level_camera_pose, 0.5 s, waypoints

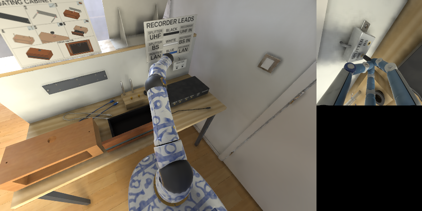R -9 582 869, -27 79 55, 34 62 -71, 1, tips 0 3 141, 7 9 148, -7 10 147. Base. Camera 1523, 0 75 67, 100 0 0
R498646467473579555534562429001t500500500i500500500m500500500 B500500500

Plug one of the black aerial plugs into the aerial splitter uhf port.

R495646469484576563543563435042t500518484i463474461m535474465
